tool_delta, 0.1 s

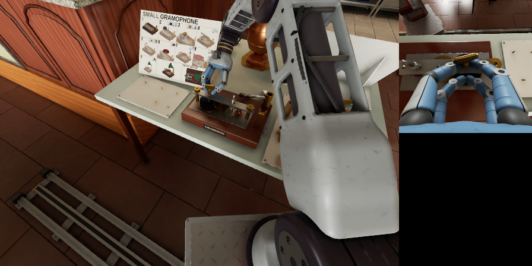R 51 451 566, -30 78 -56, -89 -1 46, 10, tips 19 -12 147, 18 14 146, -18 6 146, -18 -6 146. Base. Head -3 53. Camera 554, 0 79 61, 100 0 0

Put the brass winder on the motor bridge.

R500500500500500500490t500505498i500492497m500495498r500505498 B500500500
